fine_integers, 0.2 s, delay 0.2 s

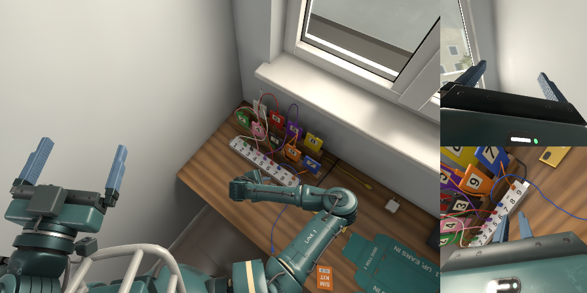R 403 -326 152, 25 -54 -80, -96 -8 -25, 21. L 323 -1 802, 97 -20 -11, 22 95 21, 110. Base. Camera 120 -249 1142, 43 8 -90, -13 -98 -15
40313,-32607,15163,19777,-19682,8753,2076,32274,-60,80247,3435,16450,89,11000,0,0,0

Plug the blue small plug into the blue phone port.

35079,-31690,17592,15465,-24249,5533,2075,32249,-91,80220,3438,16450,92,11000,16,-7,0
